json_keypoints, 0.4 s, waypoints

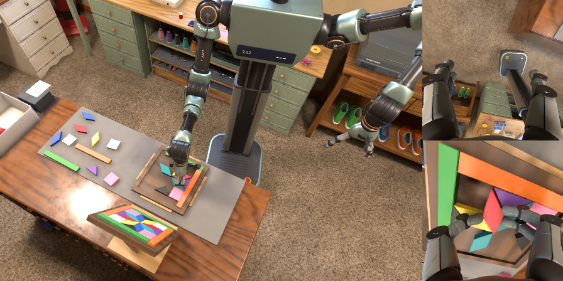R 523 -257 941, 0 0 -100, 99 13 -1, 28, tips 0 -24 130, 12 21 131, -12 22 131. L 411 362 1226, 0 0 -100, 0 -100 0, 126, tips 0 75 145, 12 -74 147, -12 -74 147. Base. Camera 1034 -94 2084, -54 -5 -84, -18 98 6
{"right": {"points": [523.1, -256.5, 1060.6, 498.6, -260.1, 940.7, 546.4, -253.6, 940.5], "thumb": [0.0, -23.8, 129.7], "index": [11.5, 21.5, 130.7], "middle": [-11.5, 21.6, 130.9]}, "left": {"points": [411.5, 362.1, 1346.0, 411.3, 289.0, 1226.1, 411.3, 435.1, 1226.0], "thumb": [0.0, 75.1, 145.4], "index": [11.5, -74.1, 146.5], "middle": [-11.5, -74.1, 146.5]}, "base": [0.0, 0.0, 0.000]}

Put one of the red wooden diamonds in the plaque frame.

{"right": {"points": [523.1, -257.0, 1056.4, 499.1, -259.3, 936.5, 545.7, -253.6, 936.3], "thumb": [0.0, -24.8, 129.7], "index": [11.5, 20.5, 130.7], "middle": [-11.5, 20.6, 130.9]}, "left": {"points": [411.4, 362.7, 1345.8, 411.3, 289.7, 1225.8, 411.3, 435.8, 1225.8]}, "base": [-0.3, 0.1, -0.001]}
